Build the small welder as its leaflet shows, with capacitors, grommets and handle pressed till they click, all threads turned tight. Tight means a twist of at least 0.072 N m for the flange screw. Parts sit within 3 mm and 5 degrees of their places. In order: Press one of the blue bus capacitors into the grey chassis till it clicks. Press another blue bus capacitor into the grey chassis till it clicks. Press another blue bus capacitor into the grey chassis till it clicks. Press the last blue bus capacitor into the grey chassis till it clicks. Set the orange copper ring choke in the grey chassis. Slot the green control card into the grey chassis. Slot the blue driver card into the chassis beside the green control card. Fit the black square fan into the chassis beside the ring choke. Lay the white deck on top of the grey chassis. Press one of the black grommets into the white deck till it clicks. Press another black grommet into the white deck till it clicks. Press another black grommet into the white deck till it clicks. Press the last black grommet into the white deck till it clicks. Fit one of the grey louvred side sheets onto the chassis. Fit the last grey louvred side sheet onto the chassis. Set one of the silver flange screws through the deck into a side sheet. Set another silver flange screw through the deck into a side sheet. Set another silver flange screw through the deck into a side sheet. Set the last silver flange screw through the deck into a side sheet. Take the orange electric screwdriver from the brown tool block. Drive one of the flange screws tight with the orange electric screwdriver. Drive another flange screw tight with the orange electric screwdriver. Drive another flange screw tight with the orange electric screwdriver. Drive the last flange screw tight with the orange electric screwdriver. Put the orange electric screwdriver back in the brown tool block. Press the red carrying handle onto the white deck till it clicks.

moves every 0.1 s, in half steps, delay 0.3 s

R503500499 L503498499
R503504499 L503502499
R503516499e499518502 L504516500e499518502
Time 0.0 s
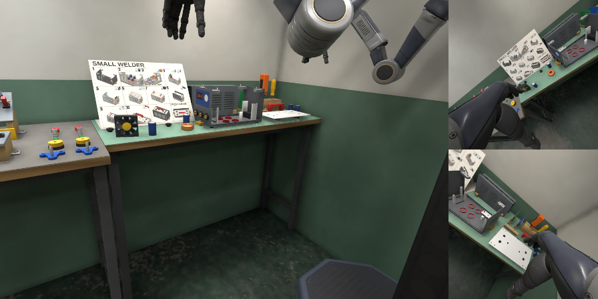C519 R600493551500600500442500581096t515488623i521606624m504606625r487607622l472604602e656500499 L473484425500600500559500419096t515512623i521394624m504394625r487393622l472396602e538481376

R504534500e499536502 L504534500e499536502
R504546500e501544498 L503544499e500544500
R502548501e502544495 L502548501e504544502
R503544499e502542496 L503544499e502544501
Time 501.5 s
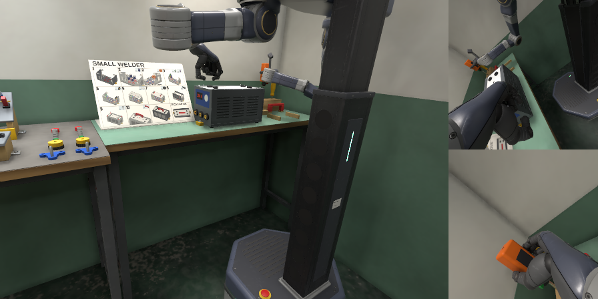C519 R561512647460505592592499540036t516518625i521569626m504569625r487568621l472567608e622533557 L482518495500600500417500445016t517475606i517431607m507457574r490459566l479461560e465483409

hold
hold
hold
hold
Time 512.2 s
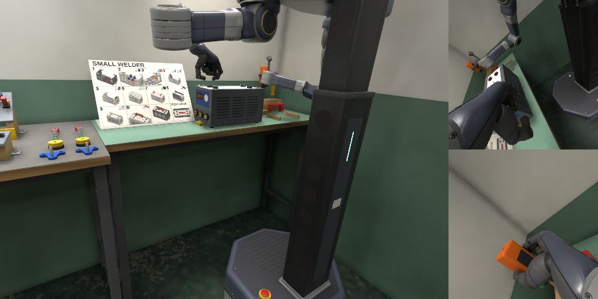C519 R560516650460506591592499540036t514518624i521569626m504569625r487569621l472568609e621533558 L482518495500600500417500445016t517475606i517431607m507457574r490459566l479461560e465483409

R502504494504500501500
R502512490506500500500e497514481
R503516488506500500500e496516477
R502516490506500500500e496512479
R500516494506500502500e486518471
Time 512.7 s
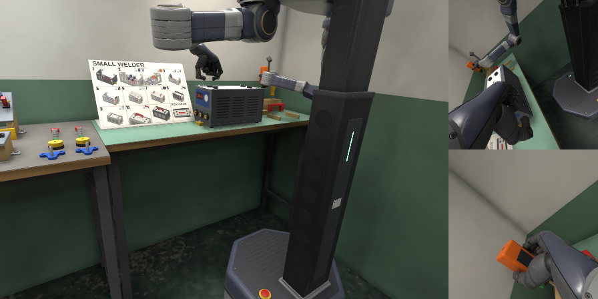C519 R561517649460504592592498540036t515518624i521569626m504569625r487569621l472568609e621534556 L482518495500600500417500445016t517475606i517431607m507457574r490459566l479461560e465483409

R500520496e474528457
R501522496502500501500e469528453
R501520496e470522456
R501516498e472516463
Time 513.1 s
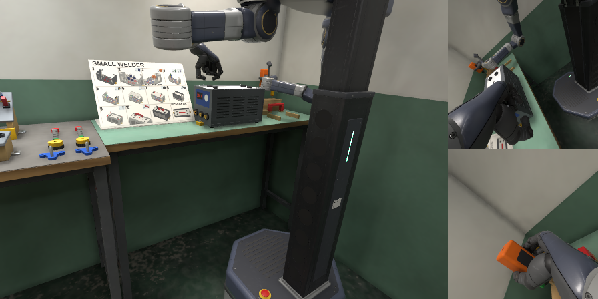C519 R561522648460500592592497540036t514518624i521569626m504569625r487569621l472568609e618539549 L482518495500600500417500445016t517475606i517431607m507457574r490459566l479461560e465483409

R501512498e472514467
R501510498e471512469
R501510498e473510472
R503506499e483506483
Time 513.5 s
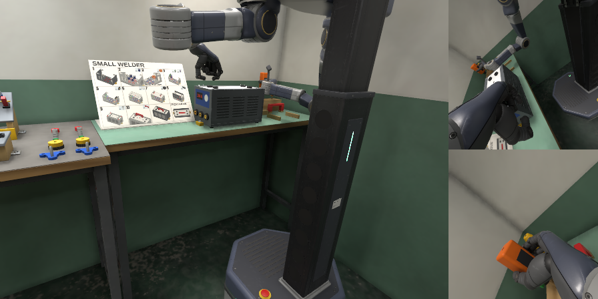C519 R561526647460500592592497540036t514518624i521569626m504569625r487569621l472568609e612543540 L482518495500600500416500445016t517475606i517431607m507457574r490459566l479461560e465483409

hold
hold
hold
hold
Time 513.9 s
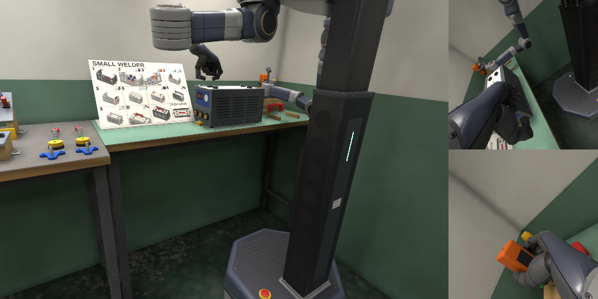C519 R561528647460500592591497540036t514518624i521569626m504569625r487569621l472568609e608544535 L482518495500600500417500445016t517475606i517431607m507457574r490459566l479461560e465483409

R501496498
R501494498
hold
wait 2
Rt501518496i500491498m500495498r500498500l500498500
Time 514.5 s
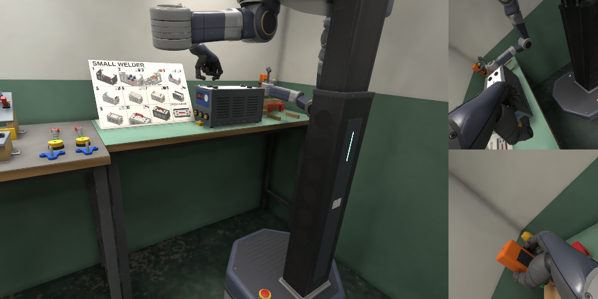C519 R561527647460500592592497540037t514518624i521569626m504569625r487569621l472568609e608544536 L482518495500600500417500445016t517475606i517431607m507457574r490459566l479461560e465483409

Rt499500500i500499500m500499500r500499500l500500501
Rt500499500i500502500m500501500r500502500l500502500
Rt500498500i500503500m500503500r500503500l500503500
R502500501500500500500t501498500i500504500m500504500r500505500l500504499
Rt501495500i500509500m500508500r500508500l500511500
R503502499t501494500i500511500m500510500r500510500l501512500
Rt501497500l501509500
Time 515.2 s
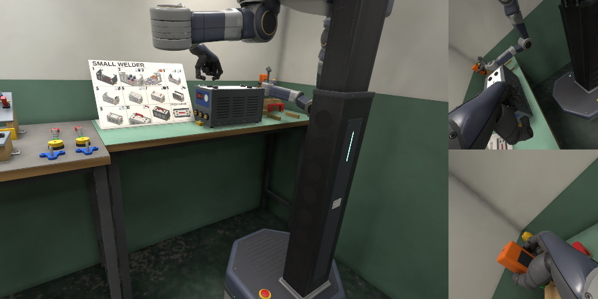C519 R560527647460500592592497540042t514515624i521572626m504571625r487571621l472570609e608544536 L482518495500600500417500445016t517475606i517431607m507457574r490459566l479461560e465483409

Ri500504499r500505500l500505500
Rt500501500l500503500
hold
hold
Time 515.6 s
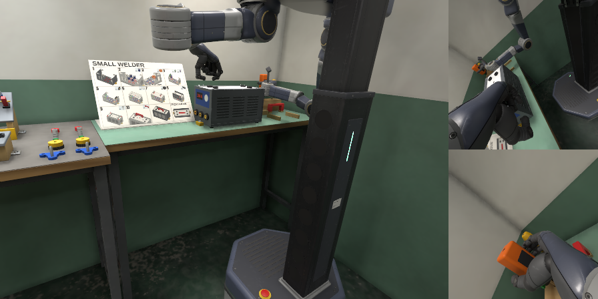C519 R560527648460500592592497540057t515510624i521582626m504581625r487581621l473582609e608544536 L482518495500600500417500445016t517475606i517431607m507457574r490459566l479461560e465483409

hold
hold
R503500499
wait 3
R510486480t500499500i500501500m500502500r500501501l500501500
R519472463
R522466457
R522464457
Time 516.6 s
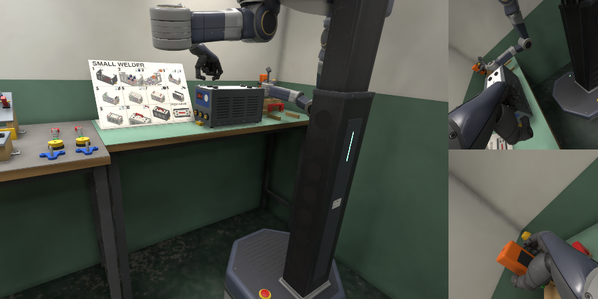C519 R561527647460500592591497540057t515511624i521583625m504582625r487583621l473585609e608545534 L482518495500600500417500445016t517475606i517431607m507457574r490459566l479461560e465483409

R518462455499498497500
R509460456499494493500
R491462464498486484500
R474464474497480475500
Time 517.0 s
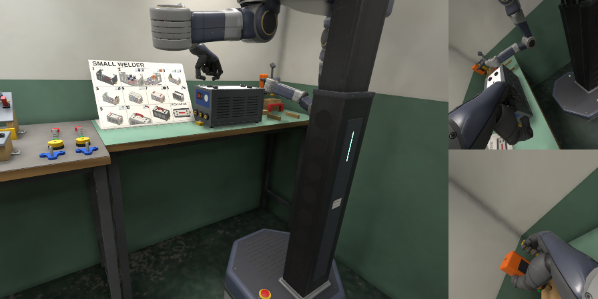C519 R565520637460500591591497540059t515510625i521583625m504584625r487584622l473586609e609546525 L482518495500600500417500445016t517475606i517431607m507457574r490459566l479461560e465483409

R465466480494476472500
R464468483494476472500
R463468485494476472500
R463468485494476472500
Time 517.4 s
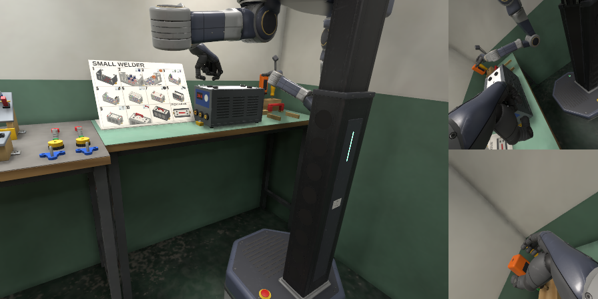C519 R561512630450510586585485551059t515510625i521583625m504584625r487584622l473586609e610547521 L482518495500600500417500445016t517475606i517431607m507457574r490459566l479461560e465483409

R464468483494476472500
R464468483494476472500
R464470483495476470500
R463470485495476470500
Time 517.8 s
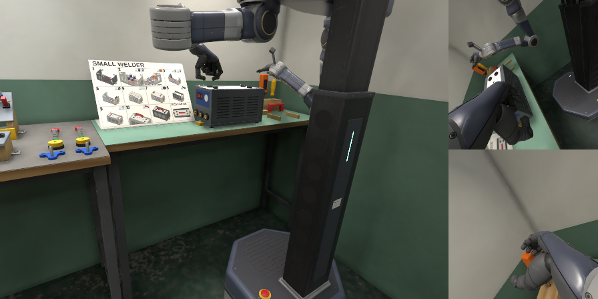C519 R550505626438528573567470568059t515510625i521583625m504584625r487584622l473586609e609546526 L482518495500600500417500445016t517475606i517431607m507457574r490459566l479461560e465483409

R465470486494476472500
R468472487494476472500
R471476491496476473500e501472572
R475478492496476473500
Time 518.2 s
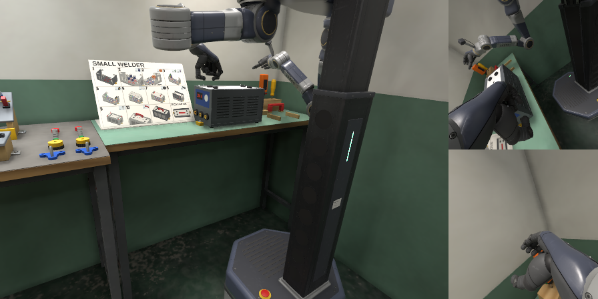C519 R542500623434543561548462579059t515510625i521583625m504584625r487584622l473586609e608544539 L482518495500600500417500445016t517475606i517431607m507457574r490459566l479461560e465483409

R480480496496476473500
R484482498496474473500
R489484500498474473500
R493488501497474475500
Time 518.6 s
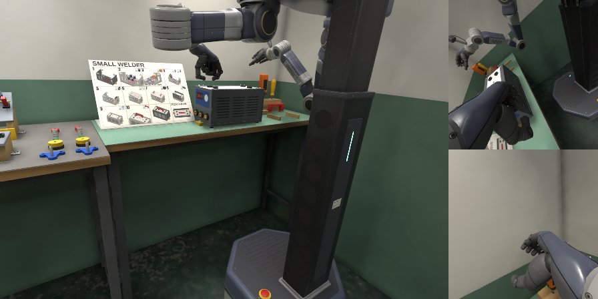C519 R536495620435560547524457587059t515510625i521583625m504584625r487584622l473586609e608537554 L482518495500600500417500445016t517475606i517431607m507457574r490459566l479461560e465483409

R494490504497474475500
R497492507499472476500
R503496510499472476500
R506498511499472476500
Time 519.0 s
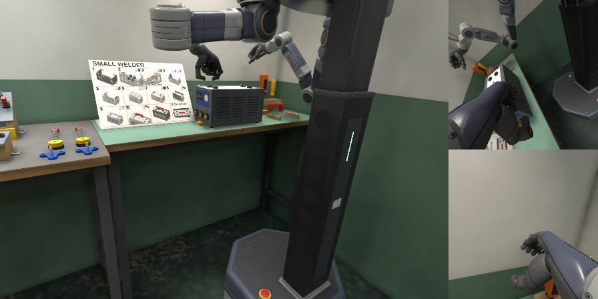C519 R533493620442575531494457590059t515510625i521583625m504584625r487584622l473586609e610529565 L482518495500600500417500445016t517475606i517431607m507457574r490459566l479461560e465483409

R506498511499472476500
R506498511499474476500
R506498511499474476500
R506498511499472476500
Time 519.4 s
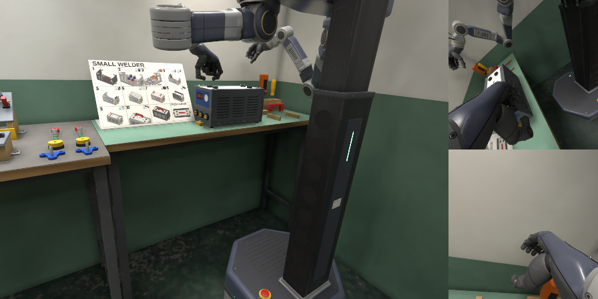C519 R533493622450584520469461587059t515510625i521583625m504584625r487584622l473586609e613521573 L482518495500600500417500445016t517475606i517431607m507457574r490459566l479461560e465483409

R506500511499472476500
R506500511499472476500
R506500511499472476500e505454526
R506500511501472477500
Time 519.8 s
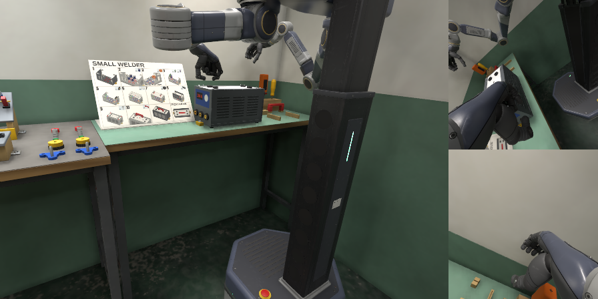C519 R535493624464593510445470578059t515510625i521583625m504584625r487584622l473586609e614512580 L482518495500600500417500445016t517475606i517431607m507457574r490459566l479461560e465483409

R510502513500470478500
R513504512499468480500
R516502515500468483500
R519502516502468486500
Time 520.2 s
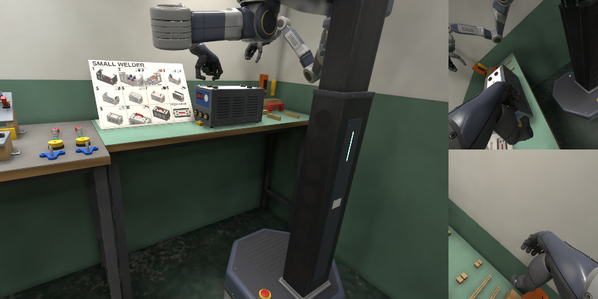C519 R536493627480598504425482564059t515510625i521583625m504584625r487584622l473586609e614503585 L482518495500600500417500445016t517475606i517431607m507457574r490459566l479461560e465483409

R522504515503466488500
R524506516503464488500
R527506517502464490500
R529508518500464494500
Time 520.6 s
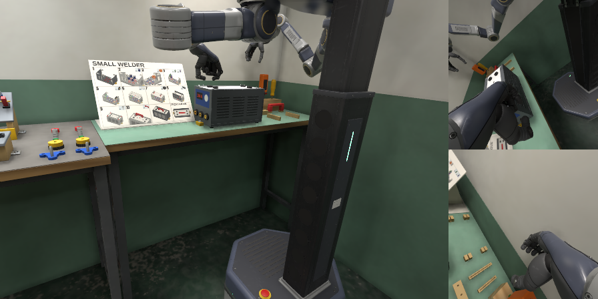C519 R541495631494600500408494539059t515510625i521583625m504584625r487584622l473586609e614497587 L482518495500600500417500445016t517475606i517431607m507457574r490459566l479461560e465483409

R531508519500464496500
R533506520501464496500
R535508520503462499500
R537508519500462500500
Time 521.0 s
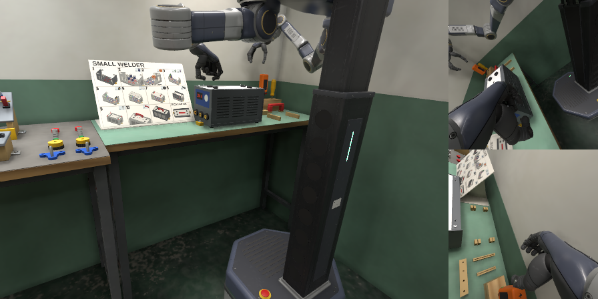C519 R546496634499600500401499516059t515510625i521583625m504584625r487584622l473586609e613492589 L482518495500600500417500445016t517475606i517431607m507457574r490459566l479461560e465483409

R537508519500464500500
R537508521500464500500
R535516520501464498500
R532524517503468499500
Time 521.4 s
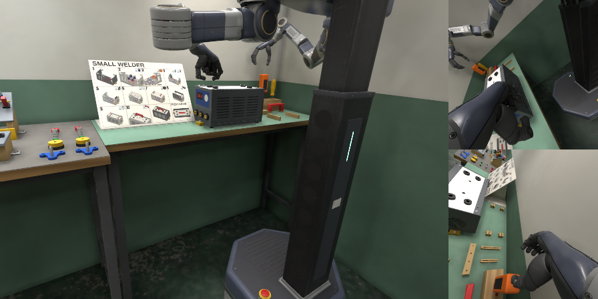C519 R555499640500600500401500484059t515510625i521583625m504584625r487584622l473586609e612486590 L482518495500600500417500445016t517475606i517431607m507457574r490459566l479461560e465483409

R520528510502480501500
R510530502500492500500
R503526499
R501522498
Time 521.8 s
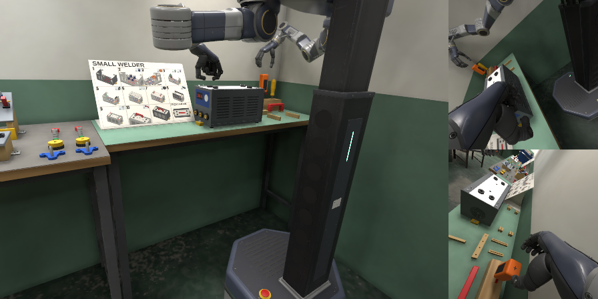C519 R561503644500600501407500463059t515510625i521583625m504584625r487584622l473586609e609480591 L482518495500600500417500445016t517475606i517431607m507457574r490459566l479461560e465483409

R501514496
R503508497
R501502498
hold
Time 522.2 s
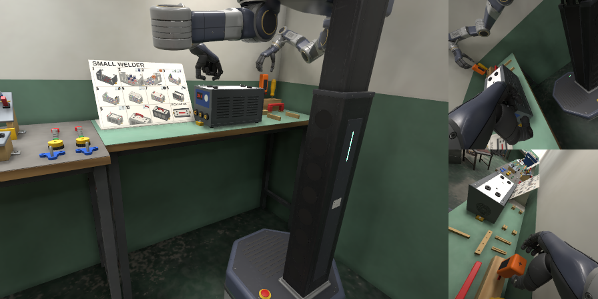C519 R561509644500600500408500461059t515510625i521583625m504584625r487584622l473586609e610483591 L482518495500600500417500445016t517475606i517431607m507457574r490459566l479461560e465483409

R501498498
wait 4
R501498496
hold
hold
R499516497500498500500
R499536497
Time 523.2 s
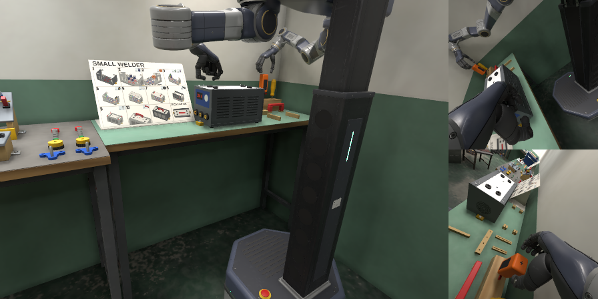C519 R561509644500600501408500461059t515510625i521583625m504584625r487584622l473586609e610483591 L482518495500600500417500445016t517475606i517431607m507457574r490459566l479461560e465483409

R499542497501500498500
R500542496e508520497
R500540496503498499500
R501540496
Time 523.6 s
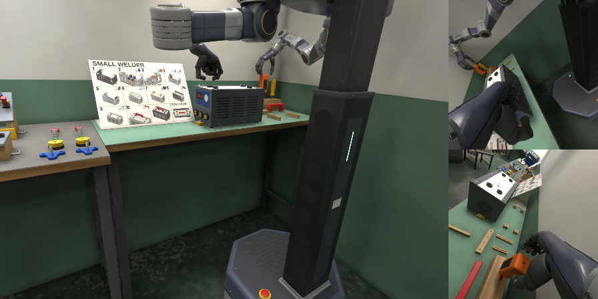C519 R560515644501600501408501461059t515510625i521583625m504584625r487584622l473586609e610486590 L482518495500600500417500445016t517475606i517431607m507457574r490459566l479461560e465483409

R501538498
R501534498
R501518498
hold
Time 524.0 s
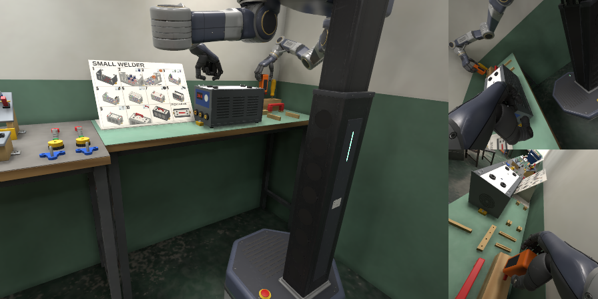C519 R560523644501600502408502460059t515510625i521583625m504584625r487584622l473586609e611491589 L482518495500600500417500445016t517475606i517431607m507457574r490459566l479461560e465483409

hold
Rt500504500i500495500m500496500r500496500l500495500
Rt500505500m500495500r500495500
Rt500505500i500495500l500495500
Rt500504500i500495500m500495500r500495500l499495500
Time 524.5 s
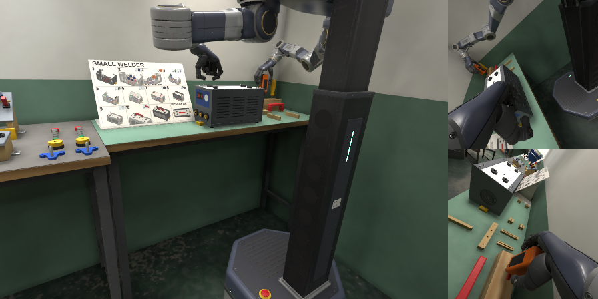C519 R560527644501600502408502460059t515510625i521583625m504584625r487584622l473586609e611492589 L482518495500600500417500445016t517475606i517431607m507457574r490459566l479461560e465483409

Rt500504500i500495500m500495500r500494500l499495500
Rt500504500m500495500l500495500
Rt500504500i500496500m500495500r500494499l500494500
Rt500504500i500496500m500495500r500494499l500494500
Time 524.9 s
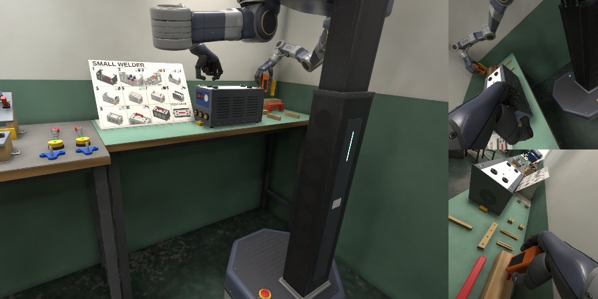C519 R560527644501600502408502460047t515516625i521577625m504577625r487577622l473579609e611492589 L482518495500600500417500445016t517475606i517431607m507457574r490459566l479461560e465483409

Rt500500499i500496500m500495500r500494500l500495500
Rt500506499i500499500m500499500r500499500
Rt501520496i500493499m501497499r501498500
Rt502533491i500487497m501495498r501496499
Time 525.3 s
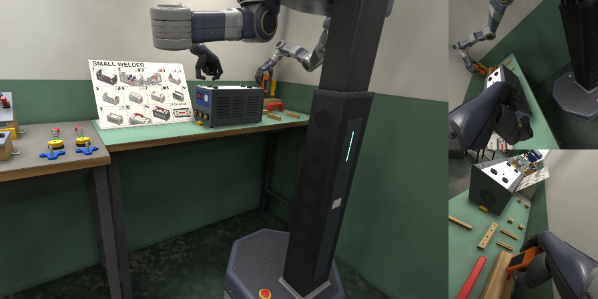C519 R560527644501600502408502460040t515518625i521572625m504572625r487571622l472571609e611492589 L482518495500600500417500445016t517475606i517431607m507457574r490459566l479461560e465483409

Rt502535489i500484496m501492497
Rt502534489i499481495m500489497r500494498l500498500
hold
R501486498
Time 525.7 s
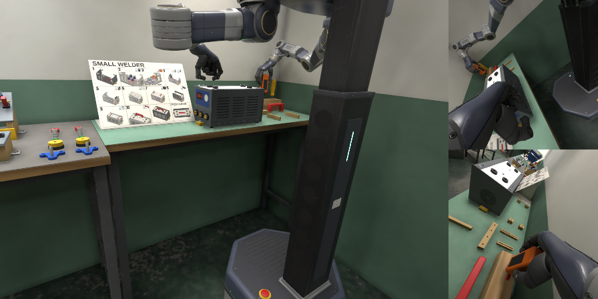C519 R560527644501600502408502460037t516521624i521572625m504572625r488571622l473570609e611492589 L482518495500600500417500445016t517475606i517431607m507457574r490459566l479461560e465483409

R501470498i500481495
R501448498
R501434496
R501428496
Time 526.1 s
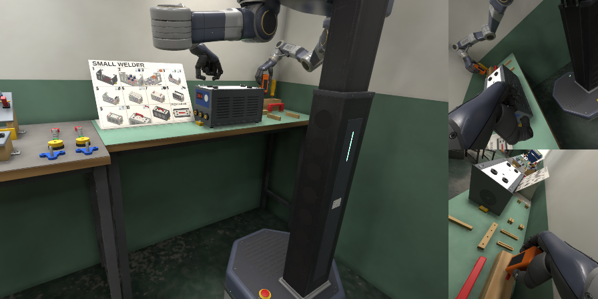C519 R560525644501600501408502460036t516521624i520572625m504571625r487571622l473568609e611491589 L482518495500600500417500445016t517475606i517431607m507457574r490459566l479461560e465483409

R499430491500502500500
R482438469500512500500
R465444443500524500500
R459448425500530500500t500534489e522540489
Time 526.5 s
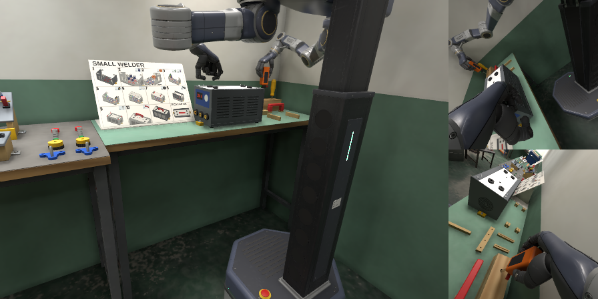C519 R560512644501600502408502460036t516521624i521572625m504571625r487571622l473568609e610484591 L482518495500600500417500445016t517475606i517431607m507457574r490459566l479461560e465483409

R455450419500532500500e515534489
R451452418499532502500e503526493
R451450418499532502500
R453450419499534502500e496498500
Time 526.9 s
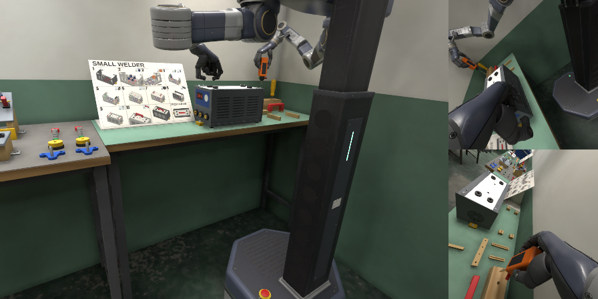C519 R553500631502600502403502477036t516521624i521572625m504571625r487571622l473568609e614492589 L482518495500600500417500445016t517475606i517431607m507457574r490459566l479461560e465483409

R453450419499534502500e500482504
R453450419499532502500e488474508
R453450419499532502500e472468510
R453452419499534502500e478446513
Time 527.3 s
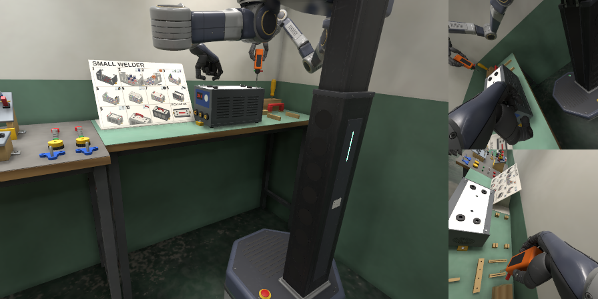C519 R540489611501600501400501506036t516521624i521572625m504571625r487571622l473568609e614492589 L482518495500600500416500445016t517475606i517431607m507457574r490459566l479461560e465483409

R452452420498534499500e480432513
R455454424497532501500e477422510
R460458428499530502500e467428506
R474478451499520502500e471458501
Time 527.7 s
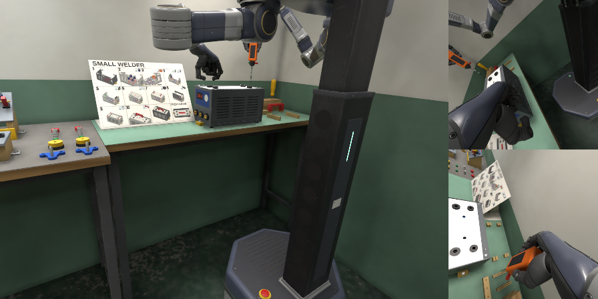C519 R531480596501600501404501527036t516521624i521572625m504571625r487571622l473568609e609481591 L482518495500600500416500445016t517475606i517431607m507457574r490459566l479461560e465483409

R488498476499510502500e483490500
R499506493t499534489r501495499
R503506499
R504500500500500500500
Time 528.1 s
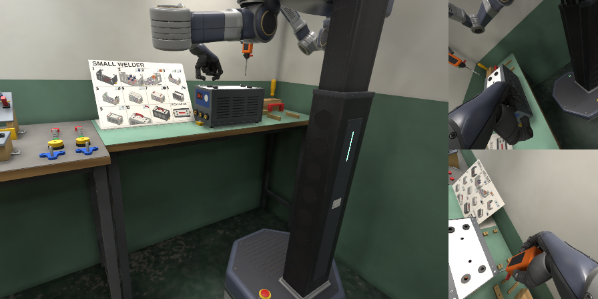C519 R523474583500600500410500544036t516521624i521572625m504571625r487571622l473568609e604471592 L482518495500600500416500445016t517475606i517431607m507457574r490459566l479461560e465483409

hold
hold
hold
hold
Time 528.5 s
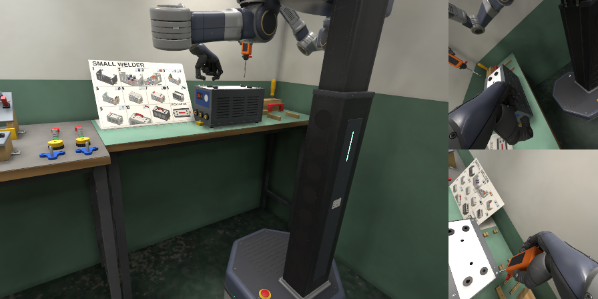C519 R523475583500600500411500545036t515521624i521572625m504572626r487571622l473568609e604472592 L482518495500600500416500445016t517475606i517431607m507457574r490459566l479461560e465483409

hold
hold
hold
R504498500
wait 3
R501504496501500498500
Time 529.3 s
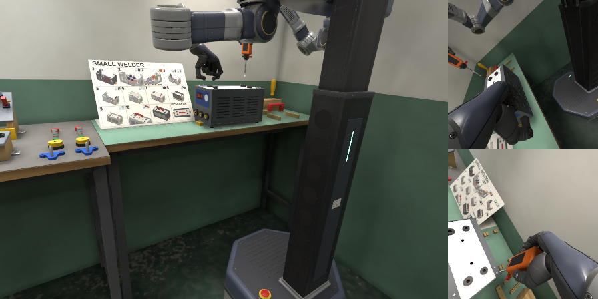C519 R523475583500600500411500545036t515521624i521572625m504572626r487571622l473568609e604472592 L482518495500600500417500445016t517475606i517431607m507457574r490459566l479461560e465483409

R500510496503500497500
R500516496
R501518498
R503516499
R504514500
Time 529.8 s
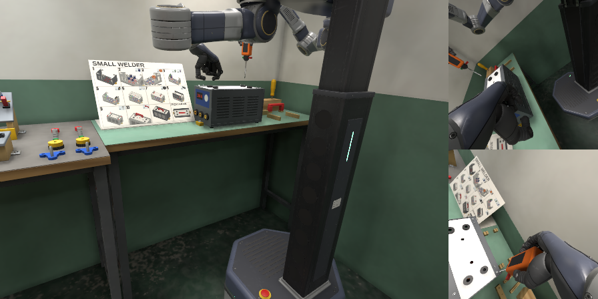C519 R522477582502600501411501545036t515521624i521572625m504572626r487571622l473568609e604473592 L482518495500600500417500445016t517475606i517431607m507457574r490459566l479461560e465483409

R504512500
R503508499500502500500
R503504499
R503502497
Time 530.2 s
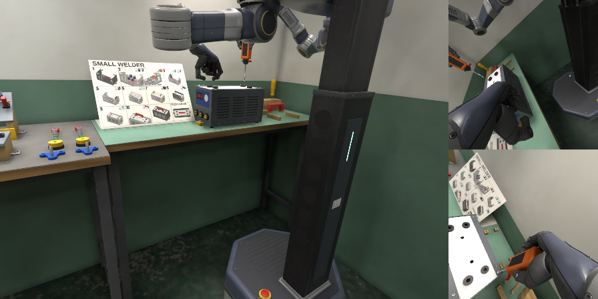C519 R522481582502600501411501545036t515521624i521572625m504572626r487571622l473568609e605476592 L482518495500600500417500445016t517475606i517431607m507457574r490459566l479461560e465483409

R503504499
R503504499
R503502499
R503502499
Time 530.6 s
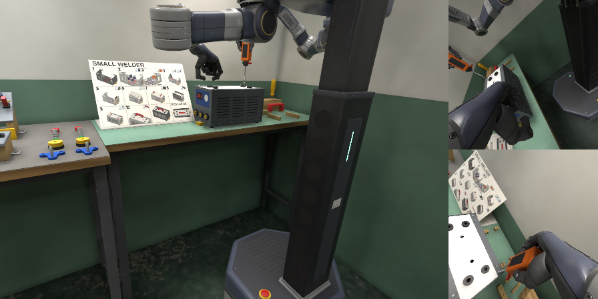C519 R522483582502600501411501546036t515521624i521572625m504572626r487571622l473568609e605477592 L482518495500600500417500445016t517475606i517431607m507457574r490459566l479461560e465483409

R503502497
R503502497
R503502499
R503502499
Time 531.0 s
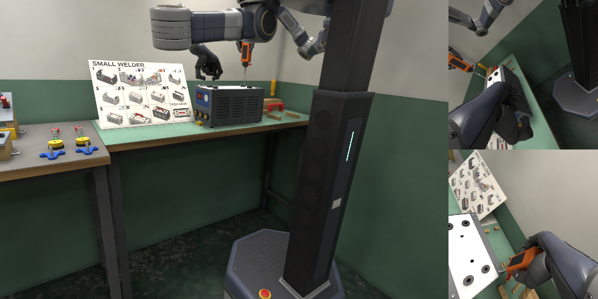C519 R522484582502600501411501546036t515521624i521572625m504572626r487571622l473568609e605478591 L482518495500600500417500445016t517475606i517431607m507457574r490459566l479461560e465483409

hold
hold
hold
R503502499m501489496
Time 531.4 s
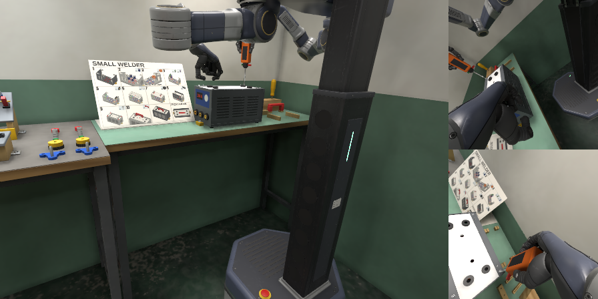C519 R522485582501600501411501546036t515521624i521572625m504572626r487571622l473568609e605479591 L482518495500600500417500445016t517475606i517431607m507457574r490459566l479461560e465483409

hold
hold
R503502499501502498500
hold
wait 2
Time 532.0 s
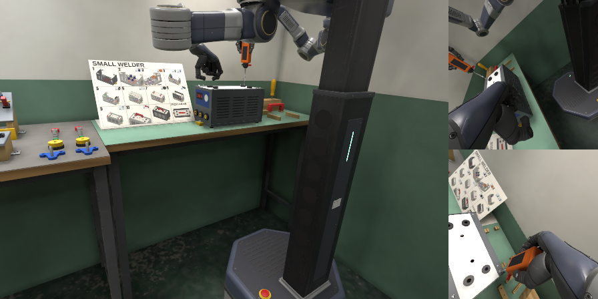C519 R522485582502600502411501546036t515521624i521572625m504571625r487571622l473568609e605479591 L482518495500600500417500445016t517475606i517431607m507457574r490459566l479461560e465483409

hold
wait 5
R504504500498502499500t501534489
hold
hold
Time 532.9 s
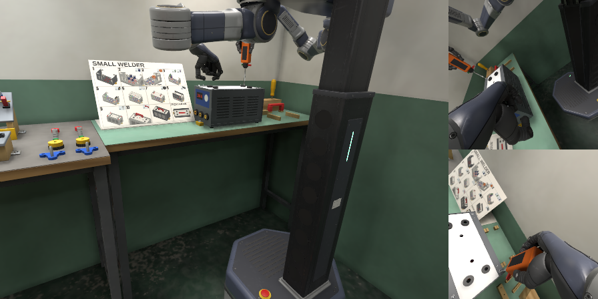C519 R522485582502600502412501547036t515521624i521572625m504571625r487571622l473568609e605478591 L482518495500600500417500445016t517475606i517431607m507457574r490459566l479461560e465483409

hold
R503498499500500500500
hold
hold
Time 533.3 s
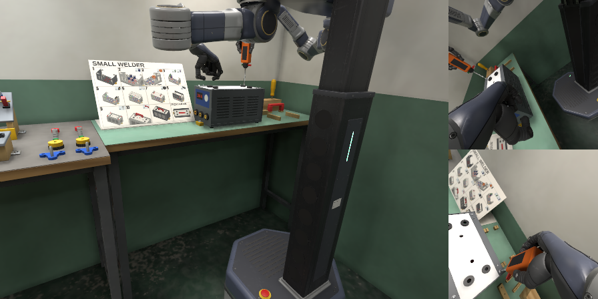C519 R522485582502600501412501548036t515521624i521572625m504571625r488571622l473568609e605478591 L482518495500600500417500445016t517475606i517431607m507457574r490459566l479461560e465483409

hold
hold
R503496499500506500500
R502496501499508502500
R502498501499506502500t504534489
